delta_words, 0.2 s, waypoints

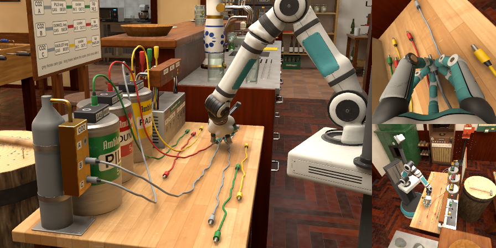R 149 513 1647, 16 68 71, -14 73 -67, 20, tips 0 -18 144, 15 -6 144, 13 12 144, -12 14 145, -15 -5 144. Base. Camera 547, 0 27 96, 100 0 0

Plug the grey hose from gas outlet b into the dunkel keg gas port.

R up 14 open 14t500491501i510497501m504509501r495509500l490497501 B500500500
